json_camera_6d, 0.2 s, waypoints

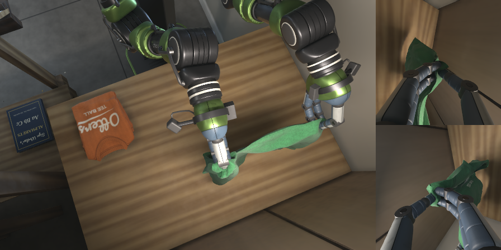R 73 73 515, 27 77 58, -8 -58 81, 0, tips 0 -11 145, 12 2 147, -12 3 146. L 318 -7 575, 26 66 71, 42 58 -70, 0, tips 0 6 146, 12 -3 148, -12 -4 147. Base. Camera 973, 0 -19 -98
{"right": {"position": [0.073, 0.073, 0.515], "rotation": [-0.961, 0.263, 0.089, -0.084, -0.582, 0.809], "gripper": 0.000, "thumb": [0.000, -0.011, 0.145], "index": [0.012, 0.002, 0.147], "middle": [-0.012, 0.003, 0.146]}, "left": {"position": [0.318, -0.007, 0.575], "rotation": [0.870, -0.478, 0.119, 0.416, 0.583, -0.698], "gripper": 0.000, "thumb": [0.000, 0.006, 0.146], "index": [0.012, -0.003, 0.148], "middle": [-0.012, -0.004, 0.147]}, "base": [0.000, 0.000, 0.000]}

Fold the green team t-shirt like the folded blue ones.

{"right": {"position": [0.058, 0.082, 0.516], "rotation": [-0.968, 0.237, 0.086, -0.072, -0.585, 0.808], "gripper": 0.000, "thumb": [0.000, 0.012, 0.132], "index": [0.012, -0.017, 0.137], "middle": [-0.012, -0.012, 0.138]}, "left": {"position": [0.310, 0.011, 0.556], "rotation": [0.890, -0.432, 0.143, 0.395, 0.578, -0.714], "gripper": 0.000, "thumb": [0.000, -0.018, 0.131], "index": [0.012, 0.018, 0.136], "middle": [-0.012, 0.015, 0.137]}, "base": [0.000, 0.000, 0.000]}
